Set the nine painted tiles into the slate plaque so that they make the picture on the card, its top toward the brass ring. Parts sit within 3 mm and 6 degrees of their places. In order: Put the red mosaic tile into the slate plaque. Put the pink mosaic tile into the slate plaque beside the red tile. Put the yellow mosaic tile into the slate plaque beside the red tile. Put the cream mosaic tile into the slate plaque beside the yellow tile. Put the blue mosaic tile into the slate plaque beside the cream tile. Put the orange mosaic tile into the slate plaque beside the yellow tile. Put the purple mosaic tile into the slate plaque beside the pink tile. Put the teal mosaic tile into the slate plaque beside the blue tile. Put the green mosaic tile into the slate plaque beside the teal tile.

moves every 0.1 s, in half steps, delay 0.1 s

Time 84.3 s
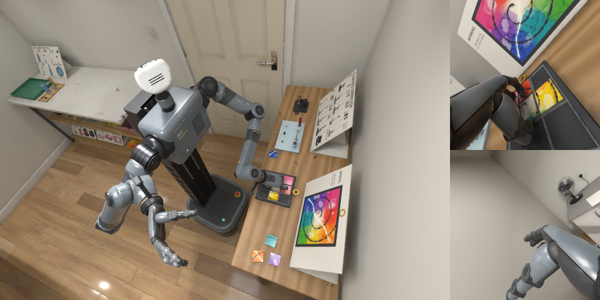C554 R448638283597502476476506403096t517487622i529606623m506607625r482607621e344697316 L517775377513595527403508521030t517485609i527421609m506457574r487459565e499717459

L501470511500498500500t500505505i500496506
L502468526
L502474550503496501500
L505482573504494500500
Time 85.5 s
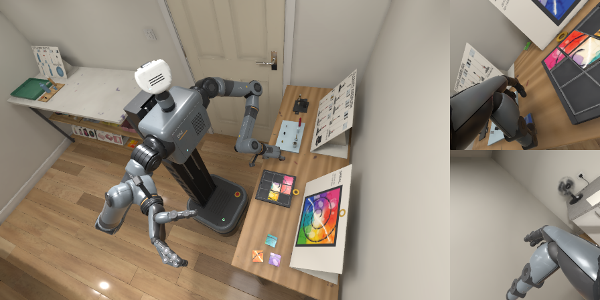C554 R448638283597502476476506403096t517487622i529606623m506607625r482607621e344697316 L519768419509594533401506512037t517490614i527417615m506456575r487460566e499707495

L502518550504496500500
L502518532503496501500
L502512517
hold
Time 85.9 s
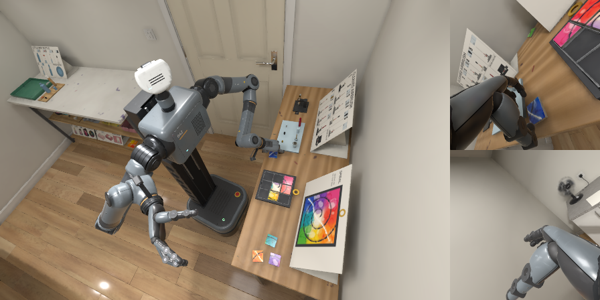C554 R448638283597502476476506403096t517487622i529606623m506607625r482607621e344697316 L519772430508593536401505509037t517490614i527417615m506456575r487460566e496704503

hold
hold
hold
L501506497502502499500
L500512496502504499500e505500491
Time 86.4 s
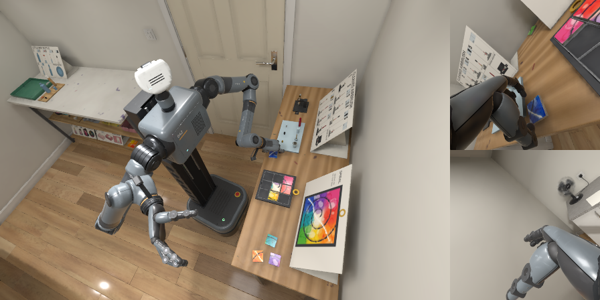C554 R448638283597502476476506403096t517487622i529606623m506607625r482607621e344697316 L520772431508593536400505508037t517490614i527417615m506456575r487460566e496704503

L501520497
L500524500
L500520500
L500514500
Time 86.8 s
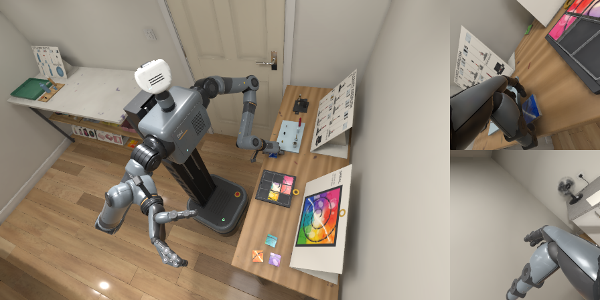C554 R448638283597502476476506403096t517487622i529606623m506607625r482607621e344697316 L520777430509593537401505510037t517490614i527417615m506456575r487460566e496705502

hold
Lt501500500
Lt501497496i500503496
Lt501495494i500505494
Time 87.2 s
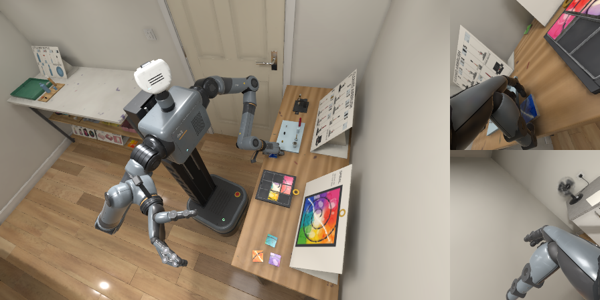C554 R448638283597502476476506403096t517487622i529606623m506607625r482607621e344697316 L520777430509593536401506510037t516490613i527417615m506456575r487460566e496705502

Lt501495495i500505495
Lt500495497i499505497
Lt500495499i500504499
L500500500t500495500i500505500
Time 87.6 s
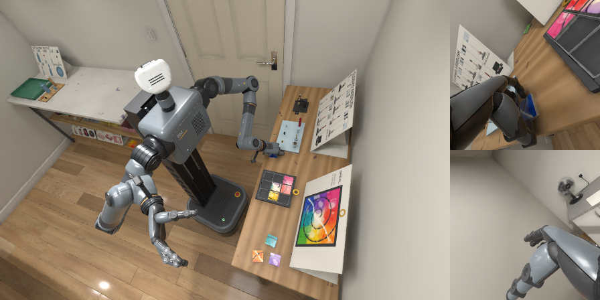C554 R448638283597502476476506403096t517487622i529606623m506607625r482607621e344697316 L520778430509593536401505510028t517484608i527424609m506456575r487460566e496706502

Lt500495500i499505500
Lt500499500i500502500
Lt501496499i500504498m500500498r500500498
Lt501493498i500506497m500500497r500500497
hold
Lt501492498i499507498m500500497r500500497
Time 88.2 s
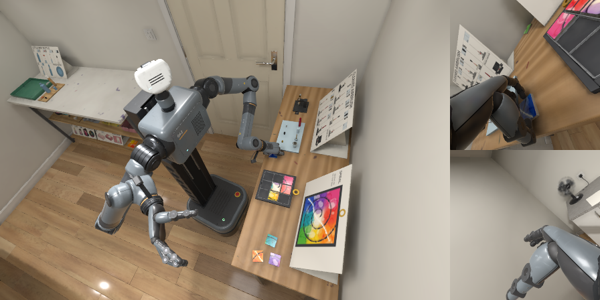C554 R448638283597502476476506403096t517487622i529606623m506607625r482607621e344697316 L520778430509593536401506510026t517483608i526426609m506456573r487460565e496706502

L500500500m500500497r500500497
L500494500m500500497
L501484497m500500497r500500497
L507476488500502500500
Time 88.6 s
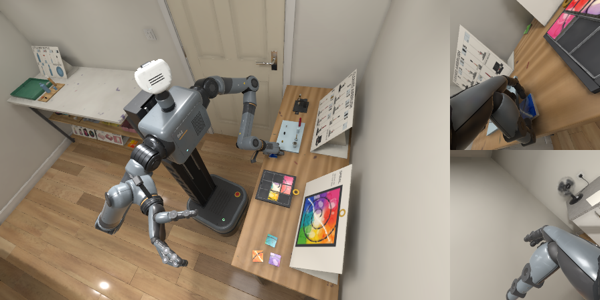C554 R448638283597502476476506403096t517487622i529606623m506607625r482607621e344697316 L520777430509593536401505510026t517482608i527425609m506456570r487460561e496706502

L515472472500508500500m500500497r500499497
L522474458500518500500
L524478453500526500500m500500497
L524482455500532500500m500500497r500499499e521480488
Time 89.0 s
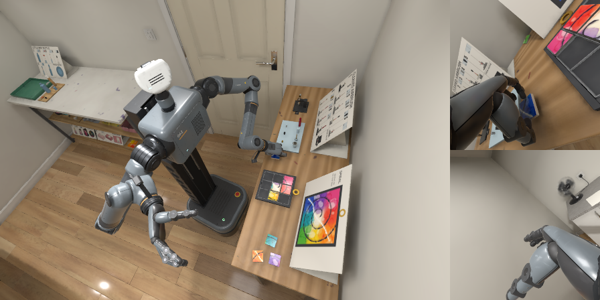C554 R448638283597502476476506403096t517487622i529606623m506607625r482607621e344697316 L523772424512593536402505519026t517482608i527425609m506456566r487459558e498704500

L523484460499536498500e520472495
L522486463499538498500e513474500
L521488461500540500500
L522488463500538500500
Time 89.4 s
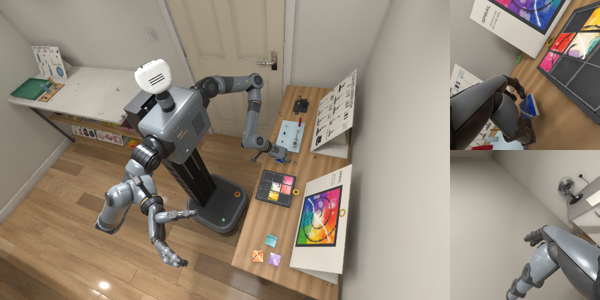C554 R448638283597502476476506403096t517487622i529606623m506607625r482607621e344697316 L529769415521592532411505544026t517482608i527425609m506456563r487458557e502700498

L522486463497538499500
L522486463497538499500
L523484464498538501500
L522482467498538501500
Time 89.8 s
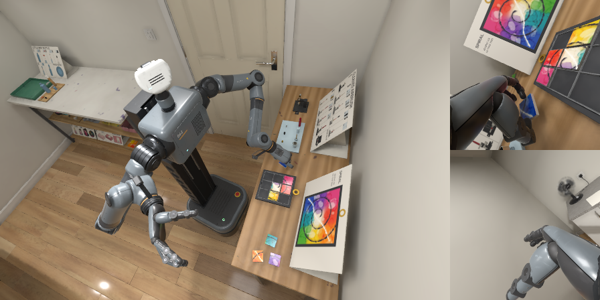C554 R448638283597502476476506403096t517487622i529606623m506607625r482607621e344697316 L534766406529593524427505568025t517482608i527425609m506456563r487458557e504695498

L520478472499538498500
L503478487499538498500
L482482504498538501500e495458531
L466492508498538501500
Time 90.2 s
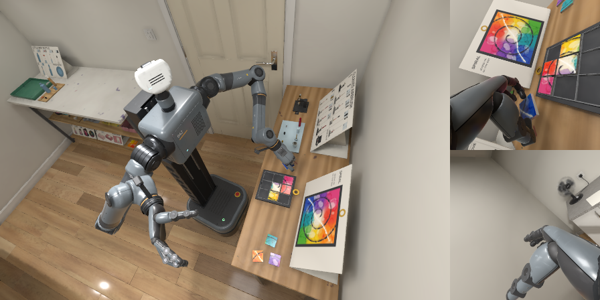C554 R448638282597502476476506403096t517487622i529606623m506607625r482607621e344697316 L537763401534592517446505584025t517482608i527425609m506456563r487458557e505690500

L459500502500538500500
L456508497500538500500
L460510491500538500500
L460512486500538500500
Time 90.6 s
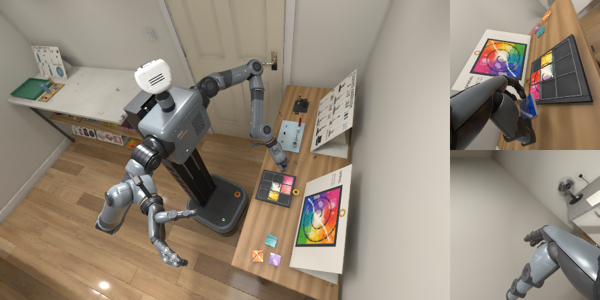C554 R448638283597502476476506403096t517487622i529606623m506607625r482607621e344697316 L528763401537593505475505597025t517482608i527425609m506456563r487458557e503684505

L460512482498538501500
L460514482498536501500
L462514481500536500500
L461516479500534500500
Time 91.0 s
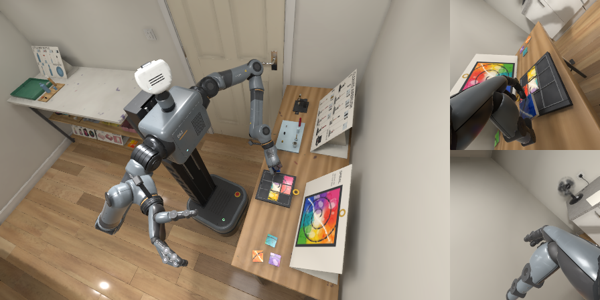C554 R448638283597502476476506403096t517487622i529606623m506607625r482607621e344697316 L519765397537593494502506600025t517482608i527425609m506456563r487458557e503684505

L464518477500528500500
L468520480501520502500
L472518483501512502500
L484510490
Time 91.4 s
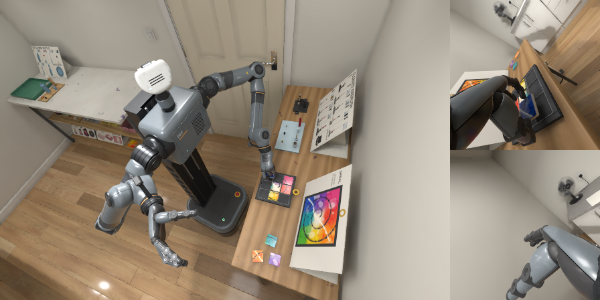C554 R448638283597502476475506403096t517487622i529606623m506607625r482607621e344697316 L512769393535593488520505598025t517482608i527425609m506456563r487458557e506685501

L493504499498502501500
hold
L501500502
hold
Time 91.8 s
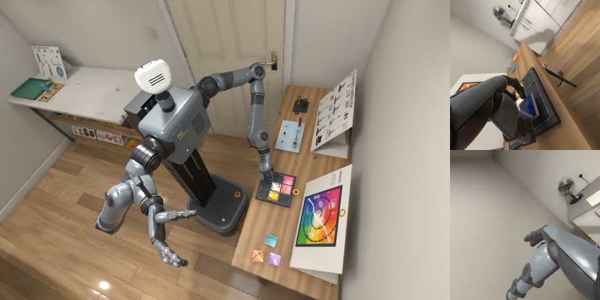C554 R448638283597502476476506403096t517487622i529606623m506607625r482607621e344697316 L510770392535593486523506597025t517482608i527425609m506456563r487458557e505687501

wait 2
L499510503502498504500
L500522504504496507500
L500524504504496507500
L499518503
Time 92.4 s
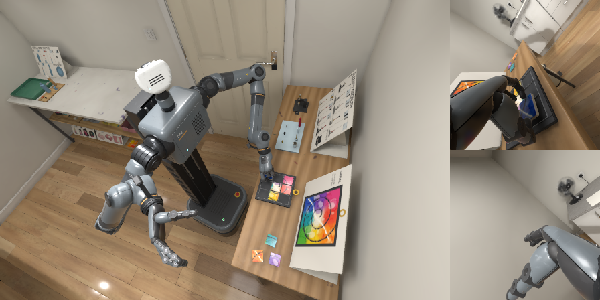C554 R448638283597502476476506403096t517487622i529606623m506607625r482607621e344697316 L510773392532594488521505598025t517482608i527425609m506456563r487458557e506687500

L500514500
L500512500t502494499i500506498m500499500
Lt501498500i500502500m500499500
Lt500501500i500499500m500501500
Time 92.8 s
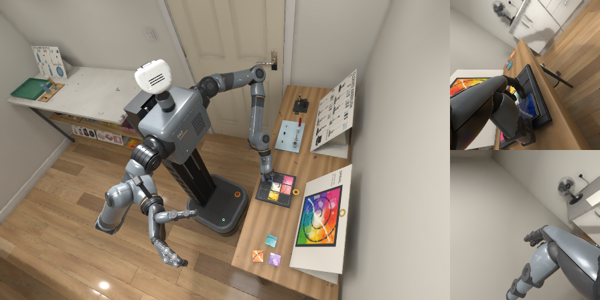C554 R448638283597502476476506403096t517487622i529606623m506607625r482607621e344697316 L510776392531594489520505598026t517482608i527425609m506456563r487458557e505690499

Lt500502500i500498500m500501500
Lt500503500i500497500
Lt500503501i500497501
Lm500500501r500500501
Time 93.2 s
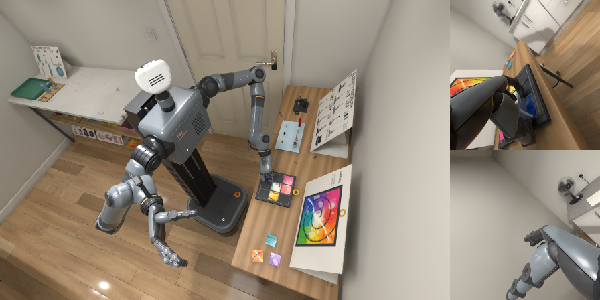C554 R448638283597502476476506403096t517487622i529606623m506607625r482607621e344697316 L510777392531594489520505598028t517484608i527424609m506456563r487458557e505690499

Lm500500506r500501505
Lm500499507r500502506
Lm500500506r500501506
L500498500m500500504
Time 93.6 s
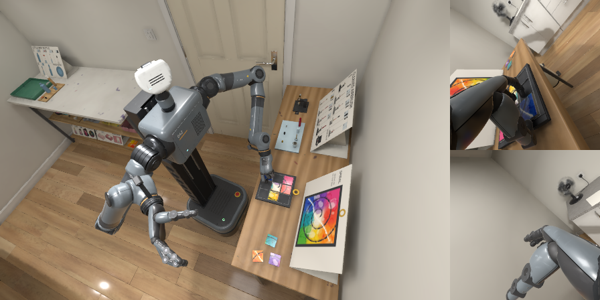C554 R448638283597502476476506403096t517487622i529606623m506607625r482607621e344697316 L510777392531594489520505598030t517486609i527422610m506456567r487459560e505690499

L500490500r500500502
L500480500t500503504i500497504m500500502r500500502
L503466501t500504505i500496505m500500502e509466500
L510452502500498500500m500500502
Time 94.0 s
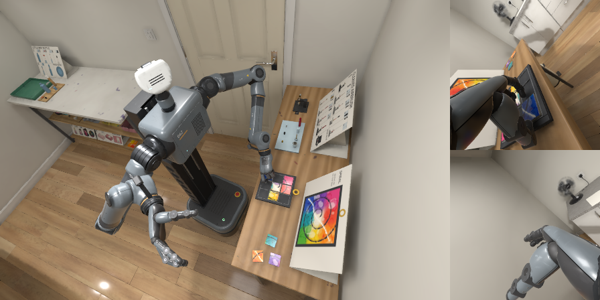C554 R448638283597502476476506403096t517487622i529606623m506607625r482607621e344697316 L510774392531594489520505598032t517486609i527421611m506456572r487459565e506688500

L527436505500494500500m500500502r500500501
L545430509500488500500
L565432515500484500500
L578440522500482500500
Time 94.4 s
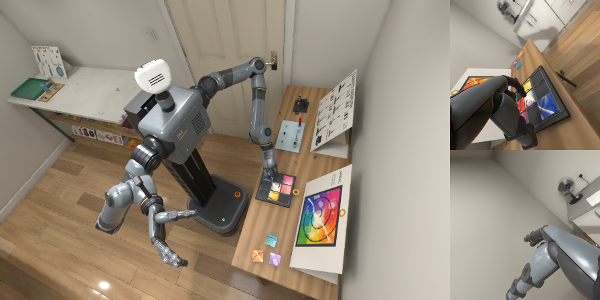C554 R448638283597502476476506403096t517487622i529606623m506607625r482607621e344697316 L516762394532594490516505599036t517490614i527418615m506456574r487459566e507677502

L588450530500478500500
L591460536500478500500
L592468542500478500500
L587474546500478500500
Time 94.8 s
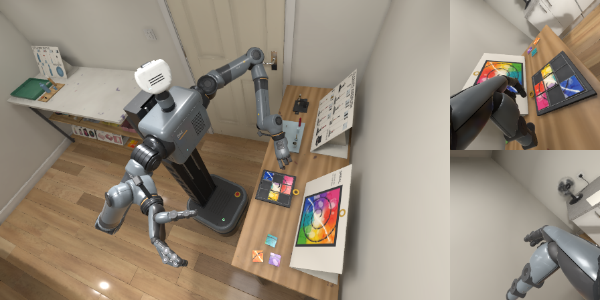C554 R448638283597502476476506403096t517487622i529606623m506607625r482607621e344697316 L534751400533594495500505600036t517490614i527418615m506456575r487459566e505666505

L580480545502478499500
L568486543500482500500
L553492534499486498500
L537498526499490498500
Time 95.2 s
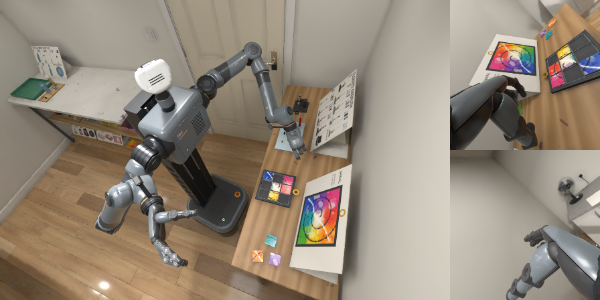C554 R448638283597502476476506403096t517487622i529606623m506607625r482607621e344697316 L551747410533594501485505599036t517490614i527418615m506456575r487459566e503661508

L519500515
hold
hold
hold
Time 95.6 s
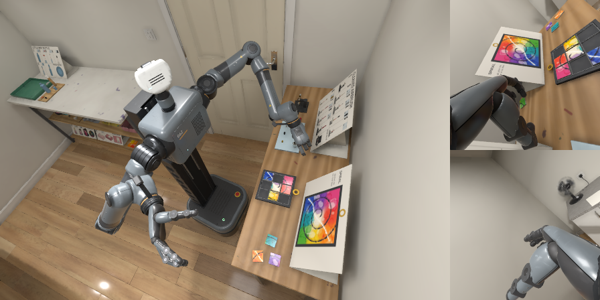C554 R448638283597502476476506403096t517487622i529606623m506607625r482607621e344697316 L556747414533594502481505598036t517490614i527418615m506456575r487459566e502661508

Rm500499500
Rm500485500r501492501 L500500500
Rm500453486r503463497
Ri500499500m500444466r505438472
Rm500456454r504445451
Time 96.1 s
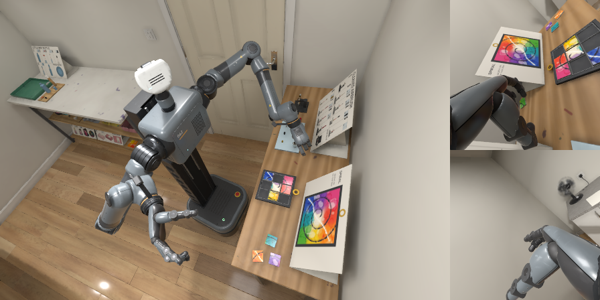C554 R448638283597502476476506403087t517487622i529606624m506575619r484583621e344697316 L556747414533594502481505598036t517490614i527418615m506456575r487459566e502661508

Rm500481464r502471454
Rr500493474
Rm500499494
Rm500499498r500500494
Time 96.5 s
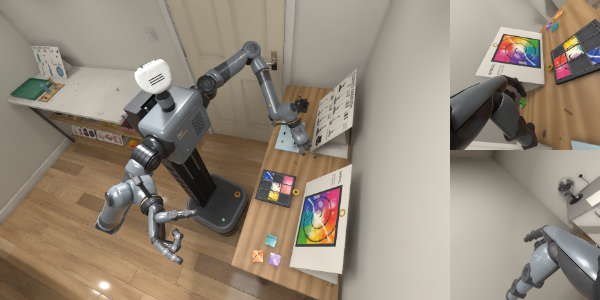C554 R448638283597502476476506403071t517487622i529605624m506545577r487540572e344697316 L556747414533594502481505598036t517490614i527418615m506456575r487459566e502661508

R501500502
R505502506502496499500
R513502514505490497500
R522504523510484493500e505500497
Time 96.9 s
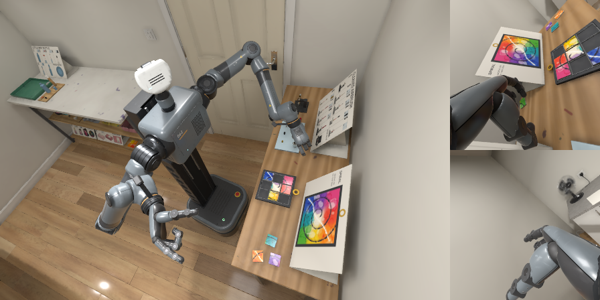C554 R449638284597502478478507403071t517487622i529605624m506544575r487540567e344697316 L556747414533594502481505598036t517490614i527418615m506456575r487459566e502661508

R532506533515478490500e503498496
R539508543521472488500e505498496
R542506553524466486500e506500495
R544504563531460482500e508500494
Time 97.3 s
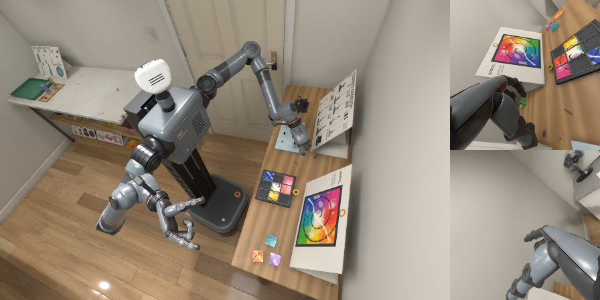C554 R455639291600497492493518402071t517487622i529605624m506544575r487540567e345696315 L556746414533594502481505598036t517490614i527418615m506456575r487459566e502661508

R544498572539456479500e510500493
R541492578545454478500e512500492
R533484582553452476500e513502491
R528476580561450475500e513502491
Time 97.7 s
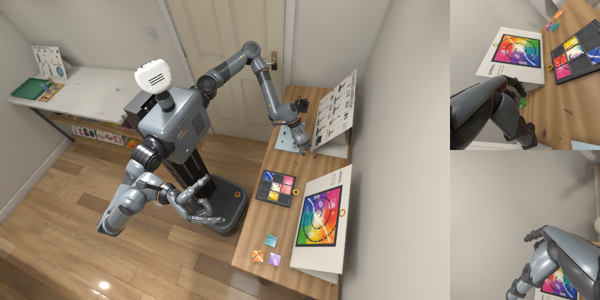C554 R465638309595478523531546417071t517487622i529605624m506544575r487540567e348696314 L556746414533594502481505598036t517490614i527418615m506456575r487459566e502661508

R520466573569450473500e513502491
R514458560578450473500e518500491
R508450543586452476500e515502490
R504446522591456477500e515500490
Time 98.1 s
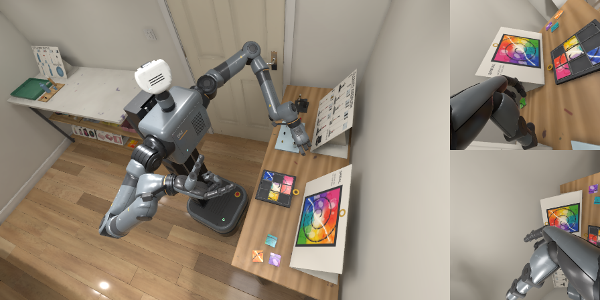C554 R469629324577445534564569467071t517487622i529605623m506544575r487540567e351696311 L556747414533594502481505598036t517490614i527418615m506456575r487459566e502661508

R503446501599458478500e518502491
R502448481604462480500e516502492
R501452462607468483500e513500494
R503464443611474486500e509500496
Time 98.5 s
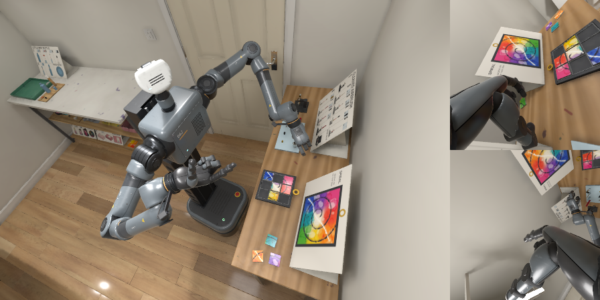C554 R469616322561420502573557537071t517487622i529605624m506544575r487540567e354695309 L556747414533594502481505598036t517490614i527418615m506456575r487459566e502661508

R510484426614478491500e509500496
R522510413614482496500e505498496
R530538407612486501500e505498496
R538568405611492508500e503498496
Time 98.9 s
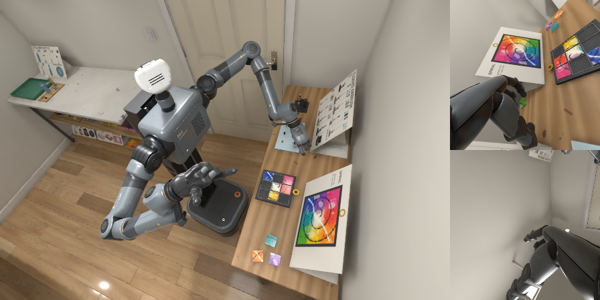C554 R471614306560433455567510574071t517487622i529605624m506544575r487540567e355694308 L556747414533594502481505598036t517490614i527418615m506456575r487459566e502661508

R539588412609496513500e507498496
R540610427605500518500
R536624442599502520500 L500500500
R529632459592506524500e503492496
